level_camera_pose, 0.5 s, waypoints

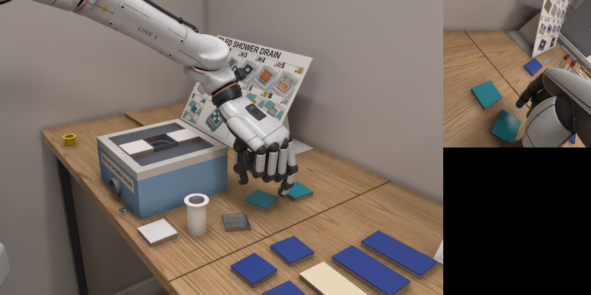R 94 442 800, 1 100 1, 83 0 -56, 48, tips 21 18 177, 21 114 178, 9 62 106, -14 57 94, -30 56 84. Base. Camera 492, 0 41 91, 100 -1 0
R523610450501600501583500444048t500500500i500500500m500500500r500500500l500500500 B500500500

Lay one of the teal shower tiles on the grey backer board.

R523618450501600501582500442049l500501500
